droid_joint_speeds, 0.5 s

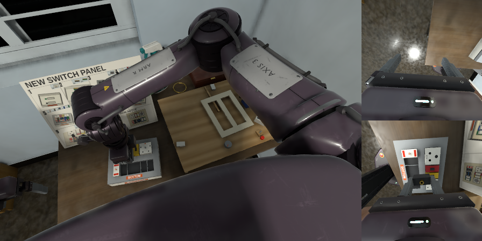R joints 89 -3 -107 92 -73 -2 104, 363 88 122, 0 0 -100, 99 -15 0, 44. L joints 94 92 -113 116 -73 -8 112, 333 422 127, 0 0 -100, 0 -100 0, 110. Torso joints 744. Base. Head -20 60. Camera 117 -19 698, 47 -17 -87, -34 -94 0

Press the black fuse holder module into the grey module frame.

[-0.13, -0.28, -0.04, -0.25, 0.01, -0.05, 0.10, 0.69, 0.00, 0.00, 0.00, 0.00, 0.00, 0.00, 0.01, 0.00, 0.000, 0.000, 0.000, 0.000, 0.00, 0.00]
